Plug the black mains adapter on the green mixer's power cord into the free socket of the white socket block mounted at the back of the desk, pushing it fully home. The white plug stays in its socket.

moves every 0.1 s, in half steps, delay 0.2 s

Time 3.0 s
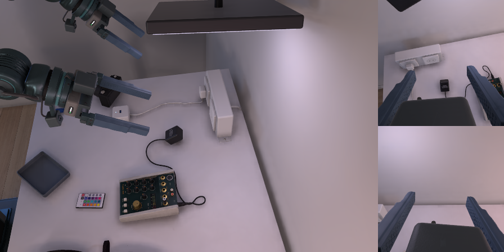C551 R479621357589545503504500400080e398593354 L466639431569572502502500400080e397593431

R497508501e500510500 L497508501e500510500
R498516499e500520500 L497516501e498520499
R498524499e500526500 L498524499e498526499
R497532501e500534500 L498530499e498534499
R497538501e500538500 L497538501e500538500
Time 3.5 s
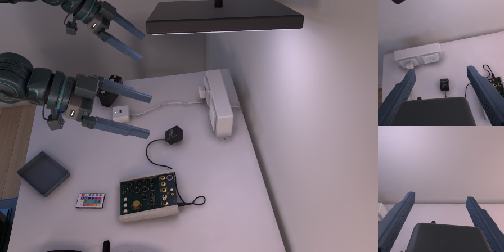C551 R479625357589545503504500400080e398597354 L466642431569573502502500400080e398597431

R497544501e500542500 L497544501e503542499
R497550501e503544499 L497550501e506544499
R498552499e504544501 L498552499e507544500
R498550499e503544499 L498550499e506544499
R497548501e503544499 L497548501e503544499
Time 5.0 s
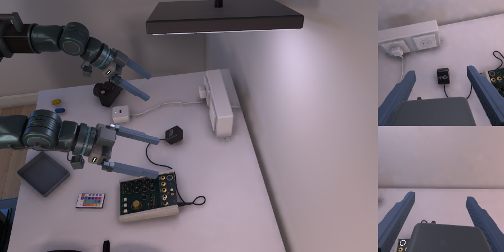C551 R479663357588547503504500400080e398634354 L466680431567574502502500400080e398634431

R498548499e501542498 L498548499e503542499
R497544501e500542500 L498546499e500542500
R497546501e500544500 L498548499e503544499
R497546501e500542500 L499548502e503542499
R500546500e500544500 L499546502e500544500
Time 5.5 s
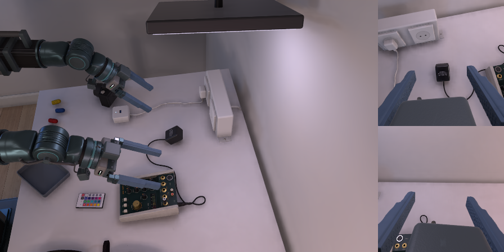C551 R479676357588547503504500400080e398646354 L466693431567574501502500400080e398646431

R499546502e502544501 L497548501e500544500
R497544501e500542500 L498546499e500542500
R497544501e500544500 L498546499e500544500
R498546499e501544498 L497548501e501544498
R498548499e503544499 L497548501e503544499
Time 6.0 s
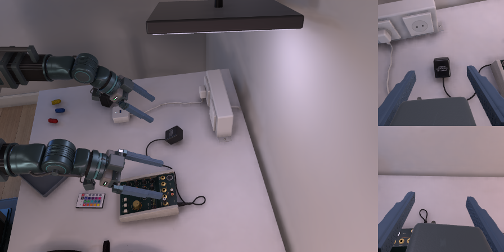C551 R479688357588547503504500400080e398659354 L466705431568574501502500400080e398659431

R497546501e500542500 L500546500e500542500
R497546501e500544500 L500546500e503544499
R497544501e500544500 L497546501e500544500
R500540500e500544500 L497540501e496544499
R500532500e498542499 L497532501e493542500
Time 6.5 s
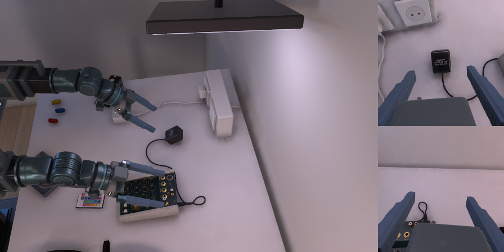C551 R479701357588547503504500400080e398671354 L466717431568574502502500400080e398671431

R497522501e498530499 L500524500e497530501
R497514501e498518499 L500514500e500518500
R498506499e500508500 L498506499e500508500
L497500501
hold
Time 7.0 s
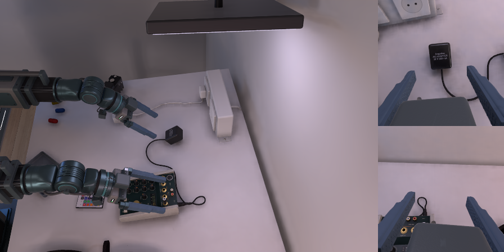C551 R479707357589545503504500400080e398678354 L466724431569572502502500400080e397678431

hold
hold
L504506501501500506500
R499498502 L512518501500500514500
L522530500499500523500
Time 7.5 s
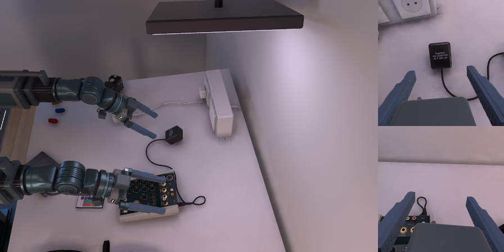C551 R479707357589545503504500400080e398678354 L466725432568574502502500400080e399678431

L528538502499498531500
L531540501499498533500
L531536501498500535486
L531530501498500535500
L533524501499500533500
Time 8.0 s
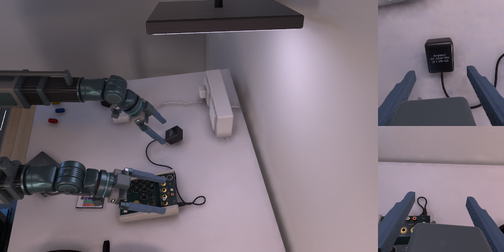C551 R479707357589545503504500400080e398679354 L474735432545589501503500400080e420679431

L529516500501500527500
L519510501499500519500
L507502500499500509500
hold
hold
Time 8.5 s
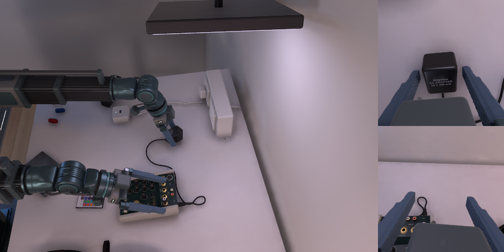C551 R479707358589545503504500400080e398678354 L480739432524597501503500400066e440678431

L499496502500500500460
L500496500500500500460
L500496500500500500460
hold
L497496501500500500460
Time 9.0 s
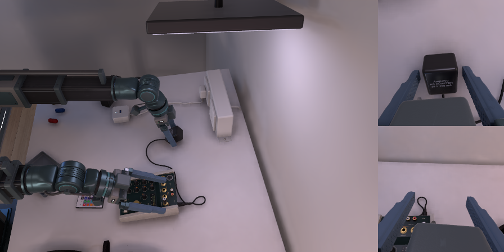C551 R479707357589545503504500400080e398678354 L480739432524597501503500400053e440678431

L497496501500500500490
L497496501500500500490
L497496501500500500490
hold
hold
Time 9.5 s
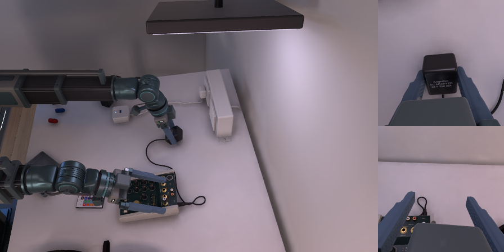C551 R479707357589545503504500400080e398678354 L480739432524597501503500400045e440678431

L500496500
hold
hold
hold
R503484499500500493500 L498492499501500491500
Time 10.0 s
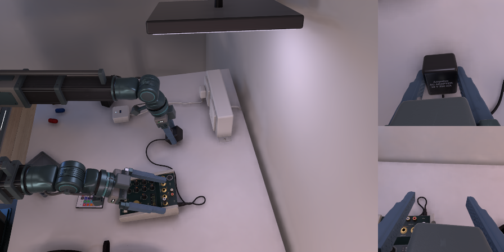C551 R479707357589545503504500400080e398678354 L480739432524597501503500400045e440678431

R509470501500500486500 L500486500502500482500
R513454502500500478500 L502478504501500474500
R518440502502498472500 L512470508501498467500
R519434501501498469500 L523462513501496462500
R516432501501500469500 L531456518504496462500
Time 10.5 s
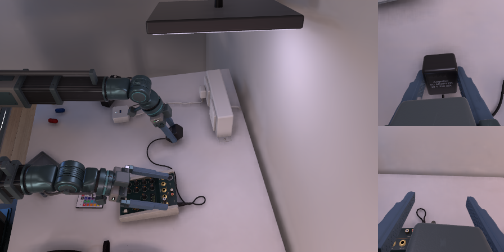C551 R482698358595531504504500400080e397678354 L482736433542591502504500400045e431678432

R511432502501500469500 L535452523504496462500
R506430502501500469500 L537446524503494463500
R503430499501500469500 L537442524503494463500
R500430500501500469500 L535440523503494463500
R496430499502500468500 L533436522504494462500
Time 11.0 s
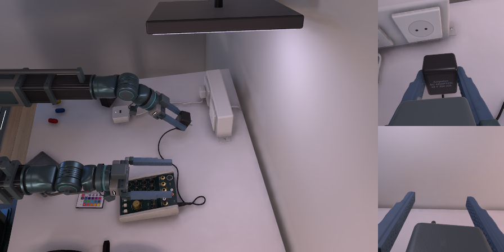C551 R486681358600504504504500400080e398678354 L492723439570571507509501400045e423678434

R491432499501500469500 L533432522504496462500
R488434499501500469500 L532432521503496463500
R487440501502500472500 L527436521502496468500
R487452501501500477500 L520446516503496473500
R488462499499500483500 L514458512502496479500
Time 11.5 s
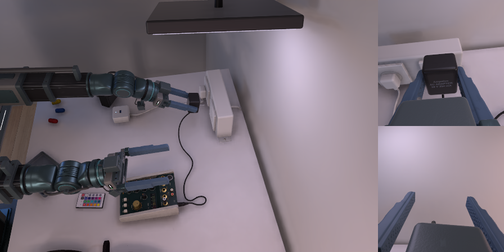C551 R484664358597477504504500400080e398678354 L501706445589544512513500401045e421678436

R493478500499500490500 L508474506501498488500
hold
L497494501
hold
L497496501
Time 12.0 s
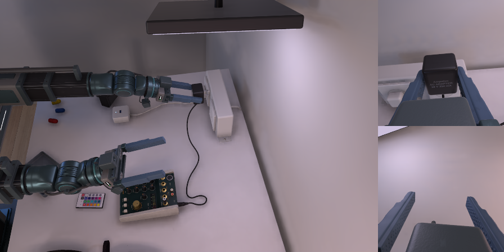C551 R483659358595469504504500400080e398678354 L504701446593535514515500401045e421678437

R498504499e501508498 L497504501500500500500e500508500
R498518499e501522498 L497518501e500522500
R497532501e498536499 L498532499e500536500
R497546501e498542499 L498544499e502542501
R497554501e496544499 L497554501e504544501
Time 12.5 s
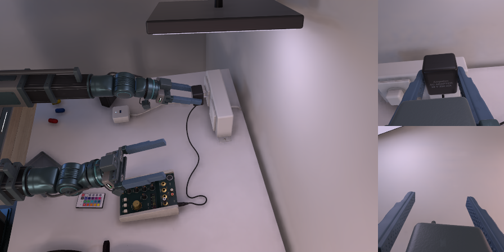C551 R483664358595469504504500400080e398683354 L504705446592535514515500401045e421683437

R497552501e498544499 L497552501e503544502
R497548501e498544499 L497548501e502544501
R497546501e498544499 L498544499e500544500
R498544499e500544500 L498542499e500544500
R498544499e500542500 L497544501e500542500
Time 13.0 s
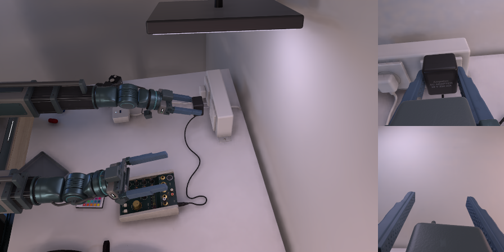C551 R483677358596471504504500400080e397695354 L504719446592537514515500401045e421695437

R497546501e498544499 L497546501e500544500
R497540501e500544500 L497538501e500544500
R497526501e503538499 L498526499e497538501
hold
hold
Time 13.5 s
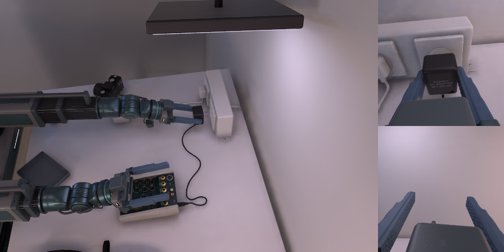C551 R483688358595469504504500400080e398707354 L504730446592536514515500401045e421707437

L497494501
R498498499
R498498499
L500496500
L503496502
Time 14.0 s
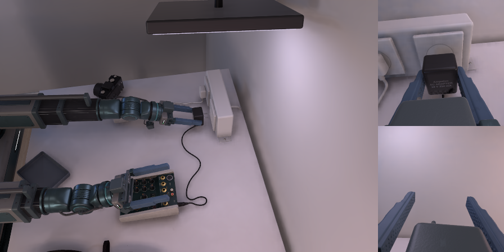C551 R483688358595469504504500400080e398707354 L504730446592536514515500401045e421707437

L506498502
L509498501
L509498501
L509498501
L509496501
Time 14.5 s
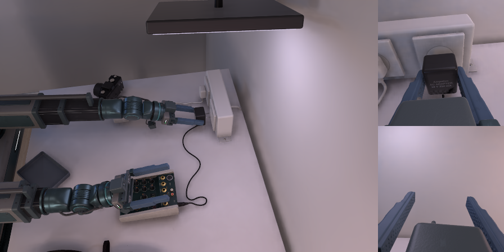C551 R483688358595469504504500400080e398707354 L506730447592536514515500401045e423707437

L509496501
L509496504
L511496502
L511496502
L513496502
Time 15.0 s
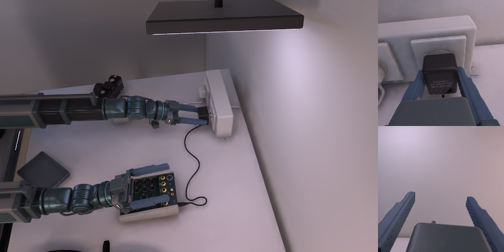C551 R483688358595469504504500400080e398707354 L508730447592536514515500401045e426707437

L515496503
L515496503
L517496504
L519496503
L524496504
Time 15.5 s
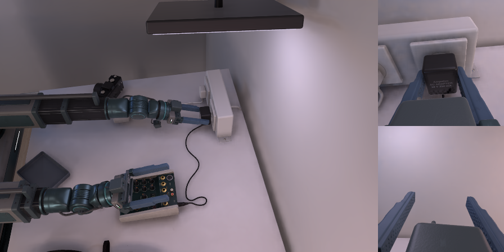C551 R483688358595469504504500400080e398707354 L510730447592536514515500401045e428707438

L528496504
L528496504
L528496504
L534496506
L539496507
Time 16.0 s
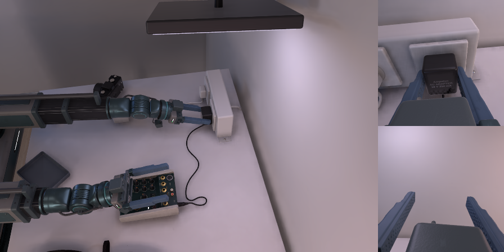C551 R482688358595469504504500400080e398707354 L511730447592536513514500401045e429707438

L500498500501500498500
L502500501500500500500
hold
L504500501
hold
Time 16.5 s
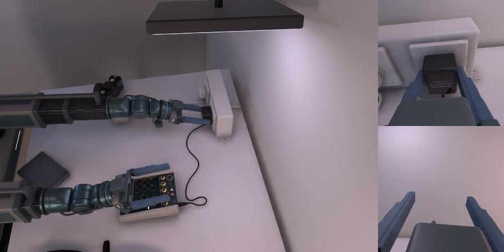C551 R483688358595469504504500400080e398707354 L511730447592536513514500401045e429707438

hold
R500498500 L500500500
L497500501
R500498500 L496500499
hold
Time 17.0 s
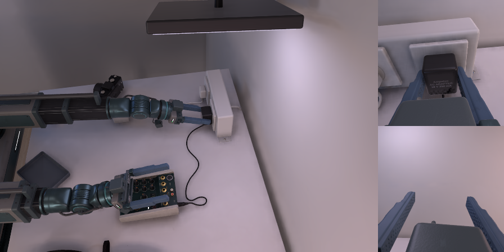C551 R483688358595469504504500400080e398707354 L511730447592536513514500401045e428707438

hold
L497496501500500500500
hold
hold
hold
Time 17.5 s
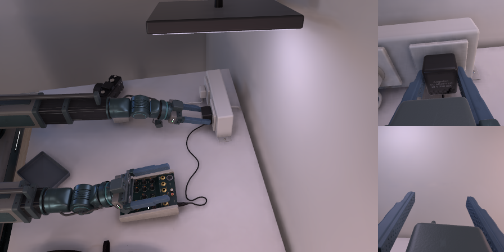C551 R483688358595469504504500400080e398707354 L511730447592536513514500401045e428707438

L497496501500500500525
hold
hold
hold
hold
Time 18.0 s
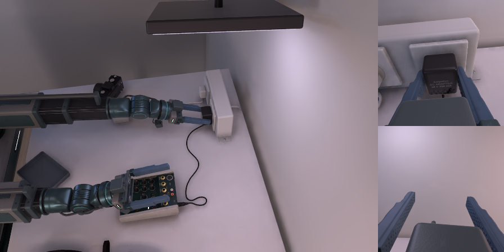C551 R483688358595469504504500400080e398707354 L511730448592536513514500401057e428707438

hold
hold
L485500497
L470500494
L450494493
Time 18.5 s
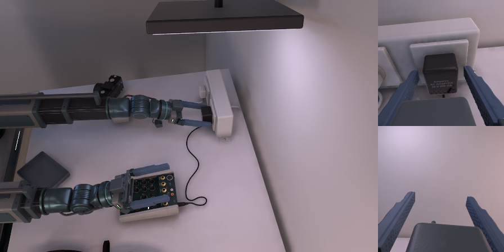C551 R483688358595469504504500400080e398707354 L510731447592536513514500401070e427707438

L436488491501500496500
L432480490501500491500
L436472491501500488500
L447474493501500488500
L460478495501500491500
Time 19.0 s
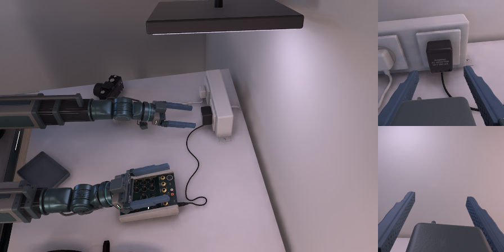C551 R483688358595469504504500400080e398707354 L494727445594531513514500401070e410707436

L478486497502500494500
L491492499
hold
hold
hold
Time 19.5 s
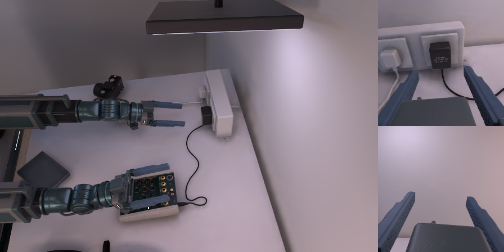C551 R483688358595469504504500400080e398707354 L489724444595527514514500401070e404707435

hold
hold
hold
hold
hold
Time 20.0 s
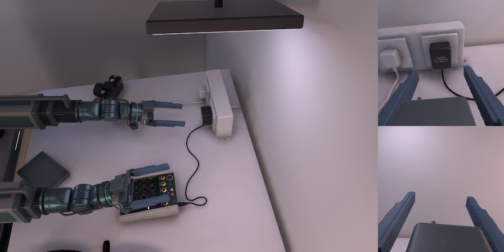C551 R483688358595469504504500400080e398707354 L489724444595527514514500401070e404707435

hold
hold
hold
hold
hold
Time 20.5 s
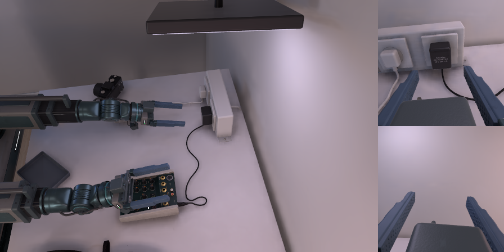C551 R483688358595469504504500400080e398707354 L489724444595527514514500401070e404707435

hold
hold
hold
hold
hold
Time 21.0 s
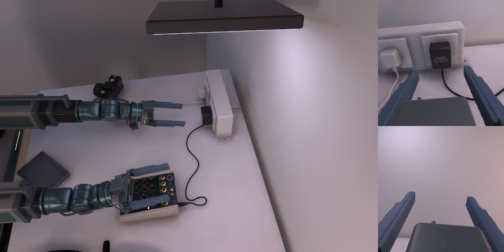C551 R483688358595469504504500400080e398707354 L489724444595527514514500401070e404707435

done
